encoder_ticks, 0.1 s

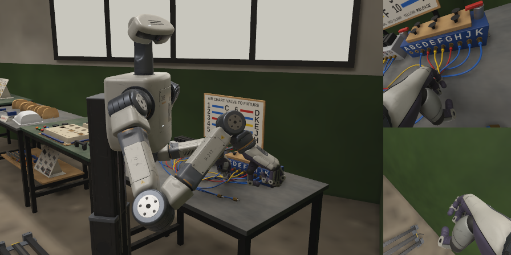R joints 27 38 -14 127 34 -103 32, 499 -256 317, 0 0 -100, 100 0 0, 16, tips 17 25 106, 17 69 108, 6 44 74, -10 41 66, -22 40 60. L joints -24 13 21 121 -4 -81 75, 328 442 67, 19 -17 -97, -14 -98 14, 16, tips 17 -25 106, 17 -69 107, 7 -43 74, -10 -41 67, -21 -39 60. Torso joints 884. Base. Camera 479 -1259 728, -19 96 -22, 98 20 0
2359,2476,1892,3497,2433,871,2414,16,17,25,106,17,69,108,6,44,74,-10,41,66,-22,40,60,1774,2193,2286,3421,2001,1122,2905,16,17,-25,106,17,-69,107,7,-43,74,-10,-41,67,-21,-39,60,884,0,0,2048

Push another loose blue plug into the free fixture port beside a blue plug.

2359,2476,1892,3498,2433,870,2415,16,17,25,106,17,69,108,6,44,75,-10,41,66,-22,40,60,1773,2183,2164,3437,1892,1139,2886,17,17,-25,106,17,-69,107,7,-43,74,-10,-41,67,-21,-39,60,885,0,0,2048
